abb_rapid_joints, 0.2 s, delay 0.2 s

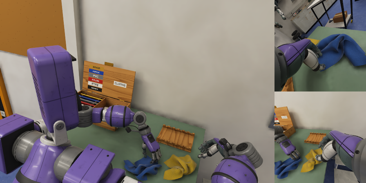R joints 132 97 -82 76 130 -79 -5, 425 -500 182, 1 64 -77, 100 -1 0, 30, tips 15 25 124, 21 69 125, 4 69 125, -12 69 121. L joints 116 -14 -86 58 108 -65 -48, 440 -263 18, 0 1 -100, 40 92 0, 33, tips 15 -23 124, 21 -71 125, 4 -71 125, -13 -72 122. Torso joints 331. Base. Camera -280 -447 787, 83 32 -46, 39 -92 6
T_ROB_R: MoveAbsJ [131.6,97.2,-82.4,76.3,130.1,-78.5,-5.5], vmax, fine, tool0;
T_ROB_R: g_MoveTo 29.6;
T_ROB_R: Set_thumb [14.9,24.6,124.4];
T_ROB_R: Set_index [20.8,69.1,125.3];
T_ROB_R: Set_middle [3.9,69.4,125.4];
T_ROB_R: Set_ring [-12.4,69.4,121.3];
T_ROB_L: MoveAbsJ [116.2,-13.9,-86.0,57.7,108.1,-65.0,-48.0], vmax, fine, tool0;
T_ROB_L: g_MoveTo 32.8;
T_ROB_L: Set_thumb [15.2,-22.9,124.0];
T_ROB_L: Set_index [21.1,-70.7,125.0];
T_ROB_L: Set_middle [4.0,-70.7,125.1];
T_ROB_L: Set_ring [-12.8,-71.6,121.6];
Set_torso [330.6];
Set_base [0.0,0.0,0.0];

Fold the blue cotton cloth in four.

T_ROB_R: MoveAbsJ [131.6,97.1,-82.4,76.2,130.1,-78.5,-5.5], vmax, fine, tool0;
T_ROB_R: g_MoveTo 29.5;
T_ROB_R: Set_thumb [15.0,24.9,124.5];
T_ROB_R: Set_index [20.7,68.7,125.2];
T_ROB_R: Set_middle [3.9,69.0,125.4];
T_ROB_L: MoveAbsJ [115.4,-14.1,-86.3,57.3,107.7,-64.7,-48.4], vmax, fine, tool0;
T_ROB_L: g_MoveTo 32.7;
T_ROB_L: Set_thumb [15.3,-22.7,124.0];
T_ROB_L: Set_index [21.2,-70.9,125.0];
T_ROB_L: Set_middle [4.0,-71.1,125.1];
T_ROB_L: Set_ring [-12.8,-71.5,121.6];
Set_base [0.0,0.2,0.0];
